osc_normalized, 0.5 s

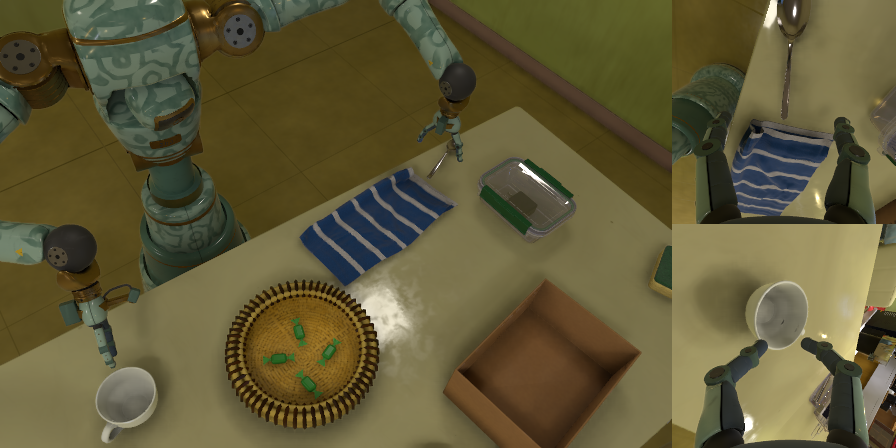R 461 -186 111, 63 -3 -77, 77 -4 63, 26, tips 0 -19 96, 0 19 97. L 255 518 64, 0 0 -100, 86 51 0, 83, tips 0 47 97, 0 -47 97. Camera 889 -52 902, -52 28 -81, 43 90 4

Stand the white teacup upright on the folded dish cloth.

[0.007, -0.001, -0.079, 0.000, 0.000, 0.000, 0.37, 0.000, 0.000, 0.000, 0.000, 0.000, 0.000, 0.000, 0.000, 0.000, 0.000, 0.000, 0.000, -0.51, 0.000, -0.068, -0.028, 0.000, 0.084, -0.029]
